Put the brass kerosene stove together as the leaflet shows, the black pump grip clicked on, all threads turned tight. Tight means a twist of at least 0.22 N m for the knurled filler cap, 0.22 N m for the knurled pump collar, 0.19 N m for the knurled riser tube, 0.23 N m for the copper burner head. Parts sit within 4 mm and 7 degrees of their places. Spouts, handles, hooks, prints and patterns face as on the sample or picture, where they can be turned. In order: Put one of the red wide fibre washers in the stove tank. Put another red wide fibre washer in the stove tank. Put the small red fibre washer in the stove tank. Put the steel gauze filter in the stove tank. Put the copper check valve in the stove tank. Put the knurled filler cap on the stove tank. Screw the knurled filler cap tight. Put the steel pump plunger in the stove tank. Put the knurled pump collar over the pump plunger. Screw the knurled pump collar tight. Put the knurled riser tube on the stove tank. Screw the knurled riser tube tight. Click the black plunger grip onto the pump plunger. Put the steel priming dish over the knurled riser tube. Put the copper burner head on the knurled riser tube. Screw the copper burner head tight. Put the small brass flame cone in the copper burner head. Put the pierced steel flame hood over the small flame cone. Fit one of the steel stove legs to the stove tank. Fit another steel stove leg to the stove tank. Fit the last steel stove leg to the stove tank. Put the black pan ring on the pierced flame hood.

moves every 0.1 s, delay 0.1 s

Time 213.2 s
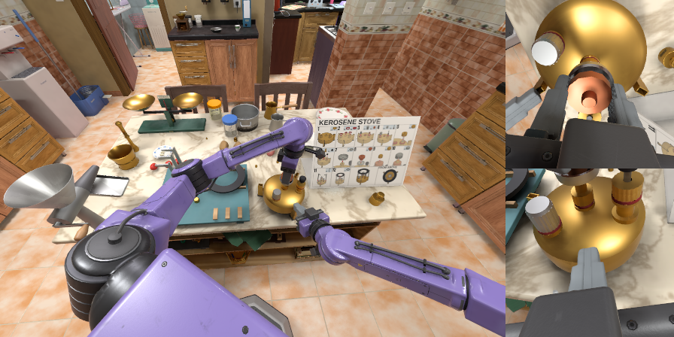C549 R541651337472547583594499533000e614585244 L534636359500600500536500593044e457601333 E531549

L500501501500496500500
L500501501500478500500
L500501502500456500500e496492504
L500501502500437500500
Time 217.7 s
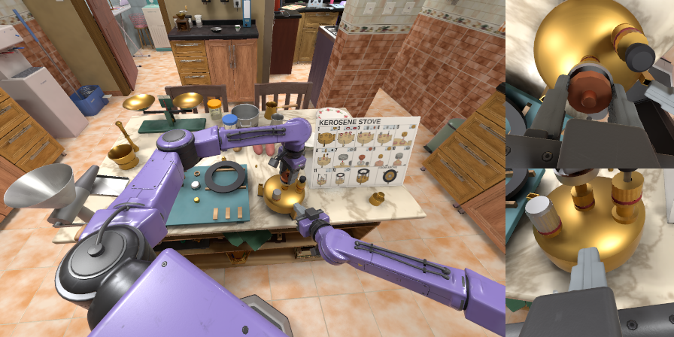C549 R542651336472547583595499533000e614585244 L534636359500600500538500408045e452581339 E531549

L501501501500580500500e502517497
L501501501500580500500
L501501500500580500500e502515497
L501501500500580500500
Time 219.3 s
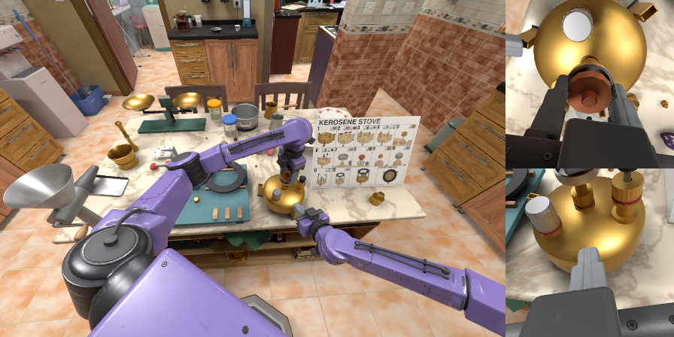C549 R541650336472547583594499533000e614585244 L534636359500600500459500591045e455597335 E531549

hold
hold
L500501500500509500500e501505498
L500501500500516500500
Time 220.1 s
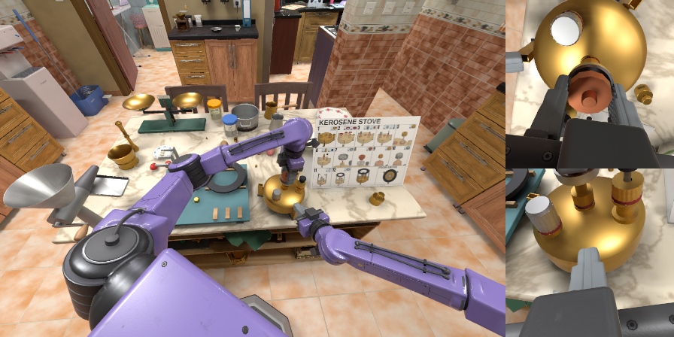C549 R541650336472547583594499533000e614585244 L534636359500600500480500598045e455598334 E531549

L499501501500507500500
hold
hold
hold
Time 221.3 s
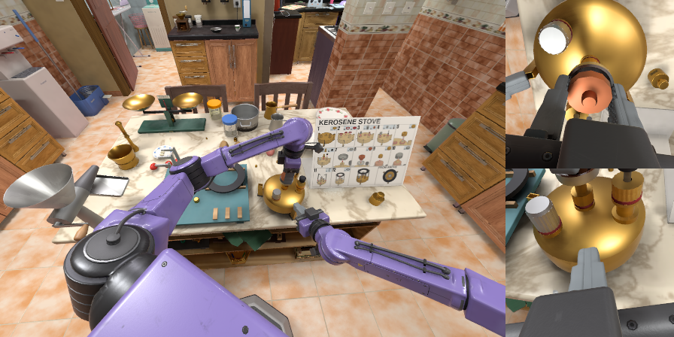C549 R541650337472547583594499533000e614585244 L534636359500600500506500600045e456600334 E531549

L500501501500500500500
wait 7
L500501501500500500510
L500501501500500500508
hold
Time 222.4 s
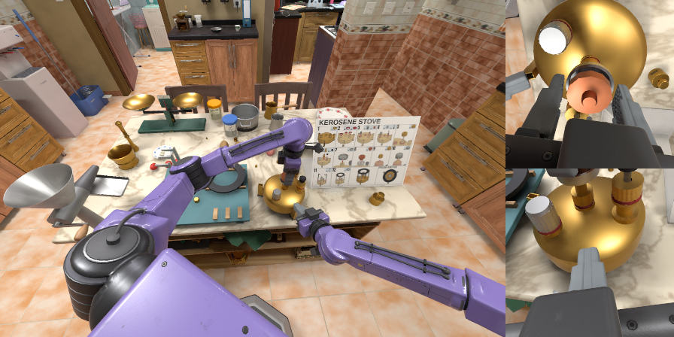C549 R541650337472547583594499533000e614585244 L534636359500600500506500600055e456599334 E531549

hold
L500499502
L500492502500502500500
L500483501500500500500
L502475501500491500500
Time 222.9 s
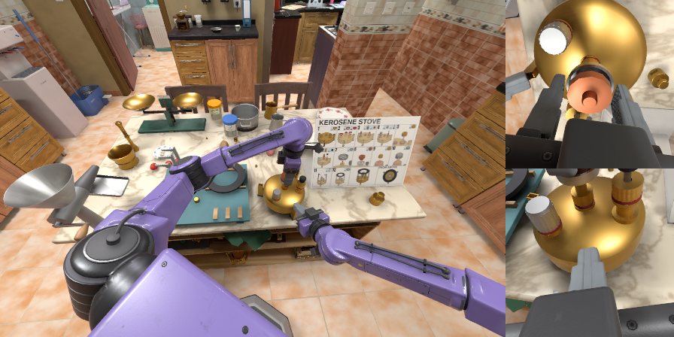C549 R541650337472547583594499533000e614585244 L534635359500600500506500600053e456599334 E531549

L504472501500479500497e503479507
L506477501500465500500e504478507
L507485500499453500500e505480506
L509491500499445500500e505481505
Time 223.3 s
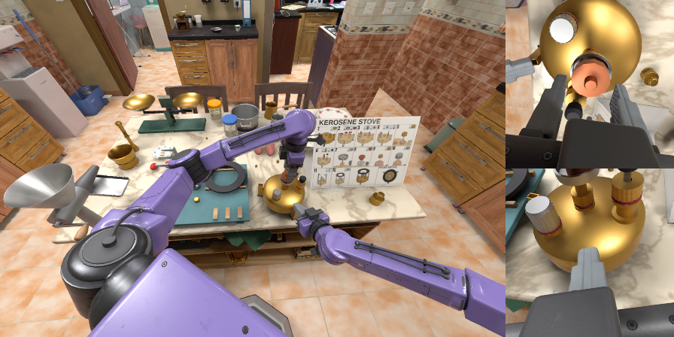C549 R541650337472547584594499533000e614585244 L534629359500600501496499600050e456594336 E531549

L509495500499440500500e505483504
L510497500500438500500e507482504
L510499500500436500497e506484503
L511500500500434500500e506482503
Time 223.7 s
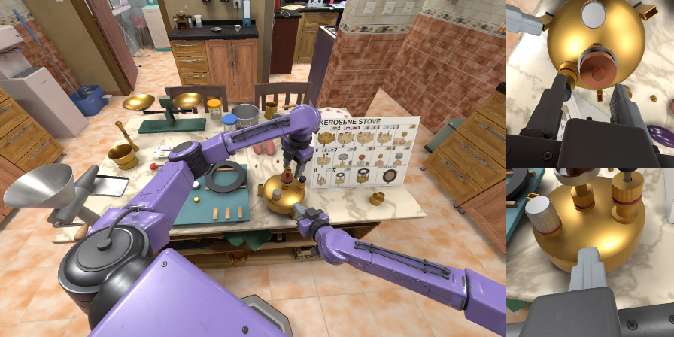C549 R541650337472547584594499533000e614585244 L537625358500600500438500579050e458588337 E531549

L511500499500433500500e506484502
L511500499500432500500e507483502
L511501499500432500500e506485501
L511502500500433500500e508484501
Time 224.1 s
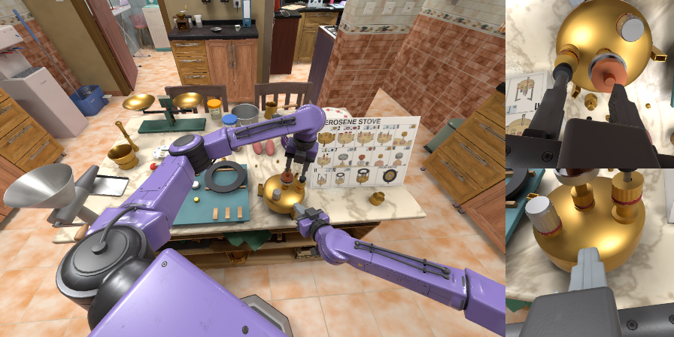C549 R541650337472547584595499533000e614585244 L540625357500600501403500522047e460583338 E531549

L511502500500433500497e508486500
L511502500500434500500e508485500
L510503500500435499500e507487500
L510504500500437499500e507488500
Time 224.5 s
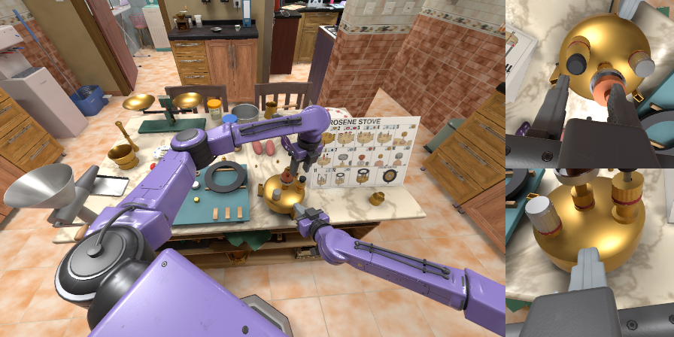C549 R541651337472547584595499533000e614585244 L543625357499600500411500455044e462579338 E531549

L510505500499439500500e508488499
L510506500499441500500e509488499
L509508500499446500500e509490499
L507510501500456500500e507495499
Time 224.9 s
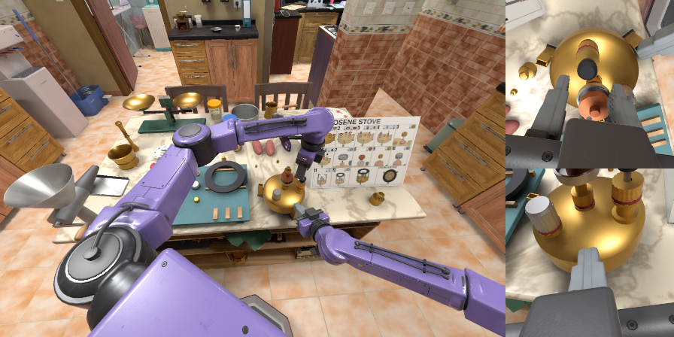C549 R541650337472547584595499533000e614585244 L546626356500600500455500411044e465575338 E531549

L505512501500467500500
L503509501500480500500
hold
hold
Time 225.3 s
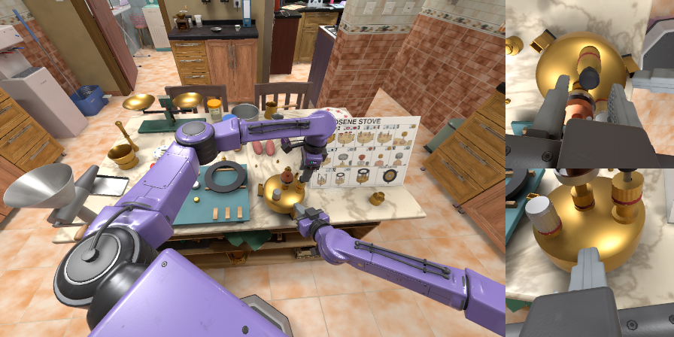C549 R541650337472547584595499533000e614585244 L548629356500600500494500400044e467574338 E531549

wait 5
L500502502
hold
hold
hold
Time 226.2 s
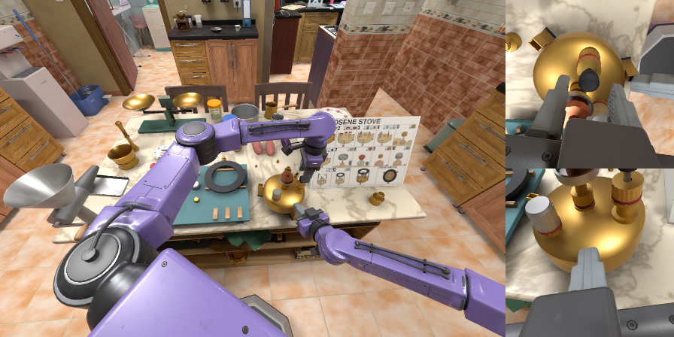C549 R541650337472547584595499533000e614585244 L548629356500600500497500400044e467574338 E531549

L500503502
L500511502
L501520502
L501528502
L501532501e500517498
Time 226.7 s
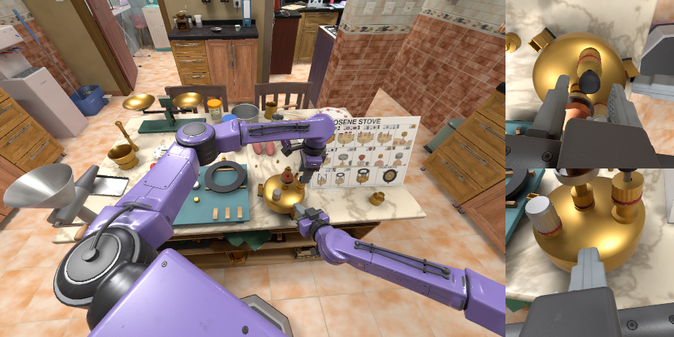C549 R541650337472547584595499533000e614585244 L548631356500600500497500400044e467575338 E531549

L500532501
L500530501
L500522501
L501514502
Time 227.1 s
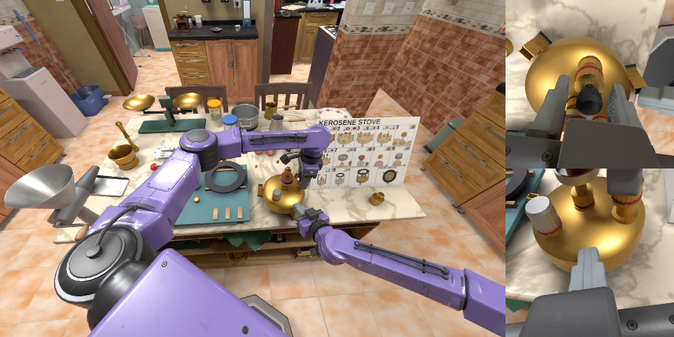C549 R541651337472547584595499533000e614586244 L548641356499600500497500400044e467580337 E531549

hold
hold
L500502501
L500502501500500500479
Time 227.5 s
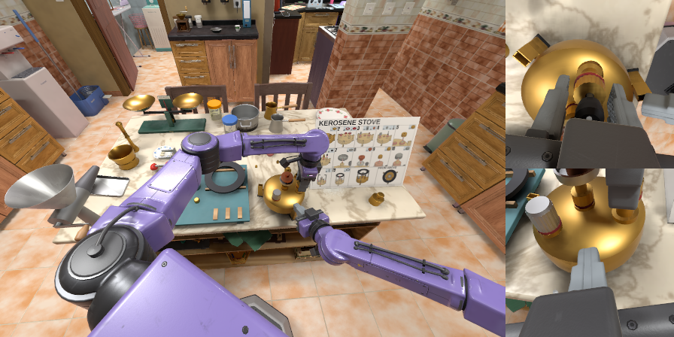C549 R541651337472547584595499533000e614586244 L548644356500600500497500400044e467581337 E531549

hold
hold
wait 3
L500501502500506500500
L500501502500512500500
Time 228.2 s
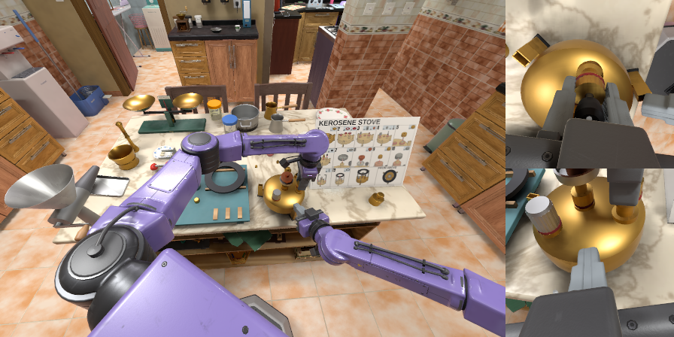C549 R541651337472547584595499533000e614586244 L548644356500600500497500400031e467581337 E531549

L500501502500519500500
L500501502500521500500e500505500
L500501501500517500500
hold
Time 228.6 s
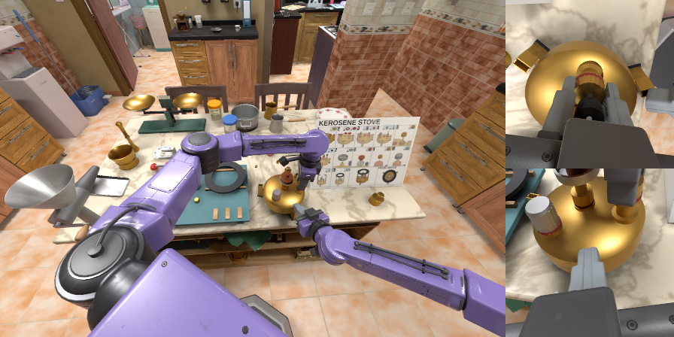C549 R541651337472547584595499533000e614586244 L548644356500600500484500401031e467581337 E531549

hold
hold
hold
hold
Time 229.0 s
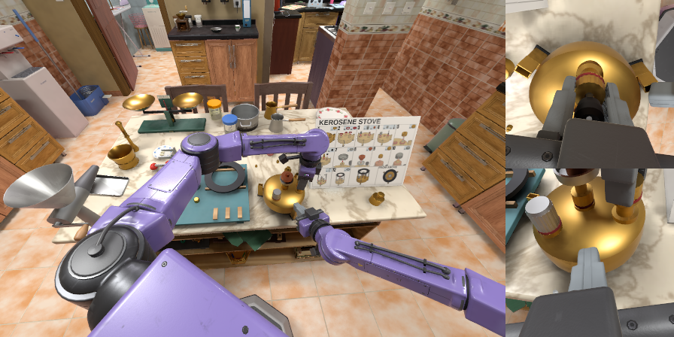C549 R541650337472547584595499533000e614585244 L548644356500600500477500403031e467582337 E531549

L500501501500502500510
L500501501500502500509
hold
hold
L501496502
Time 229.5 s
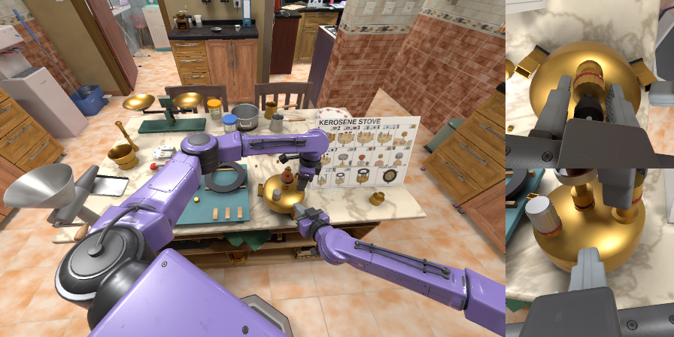C549 R541650337472547584595499533000e614585244 L548644356500600500476500403040e467582337 E531549

L500487502
L500478502
L500475502
L500478501
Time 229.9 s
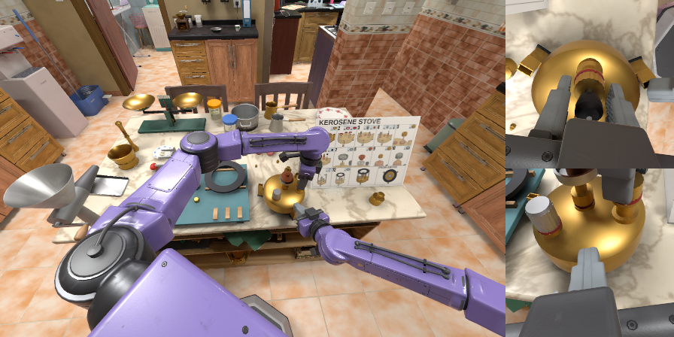C549 R541650337472547584595499533000e614585244 L548641356500600500475500403040e467580337 E531549

hold
hold
hold
L501500502499500500475
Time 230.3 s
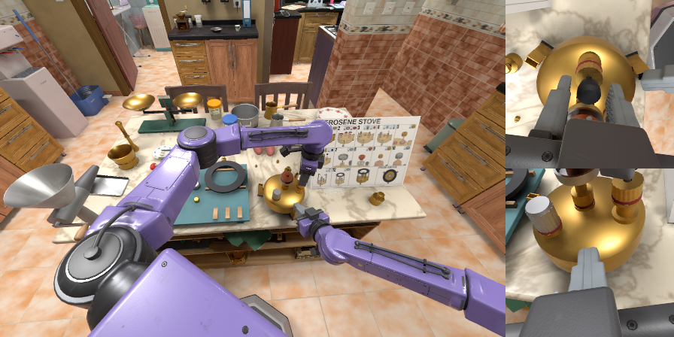C549 R541650337472547584595499533000e614585244 L548635356500600500475500403040e466577338 E531549

hold
hold
L500501502500500500500
Le500504500
